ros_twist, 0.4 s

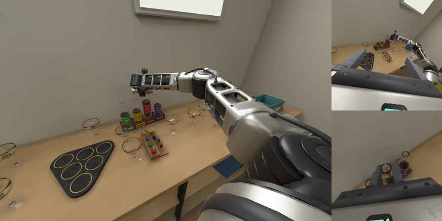R 685 -400 250, 63 -52 -58, -64 -77 0, 27. L 344 237 568, 52 -78 -33, -78 -60 19, 110. Base. Head -42 32. Camera 107 -60 526, 63 -56 -53, -67 -75 0

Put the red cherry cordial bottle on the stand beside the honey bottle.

right_twist: {linear: {x: 0.037, y: -0.032, z: -0.016}, angular: {x: 0.00, y: 0.00, z: 0.00}}
right_gripper: {position: 0.000}
left_twist: {linear: {x: 0.000, y: 0.000, z: 0.000}, angular: {x: 0.00, y: 0.00, z: 0.00}}
left_gripper: {position: 0.110}
cmd_vel: {linear: {x: 0.000, y: 0.000}, angular: {z: 0.000}}
head: {pan: 0.00, tilt: 0.00}
